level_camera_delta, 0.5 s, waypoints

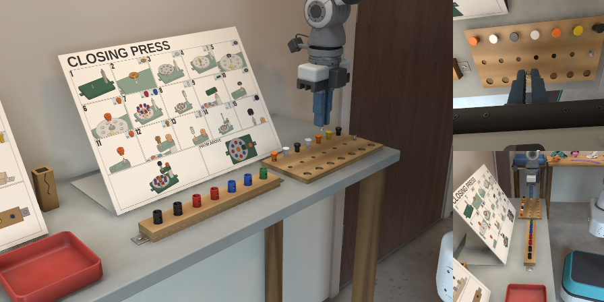R 188 338 986, -1 100 1, 76 0 64, 8. Camera 424, -1 38 93, 100 3 0

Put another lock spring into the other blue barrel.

R374501385500500500498
